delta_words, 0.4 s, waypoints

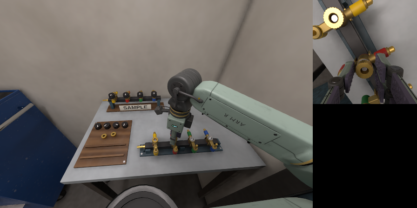R 75 381 243, 0 100 0, 42 0 91, 31. Base. Camera 468, 0 64 77, 100 0 0

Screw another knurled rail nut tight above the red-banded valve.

R near 1 ccw 52 B499500500
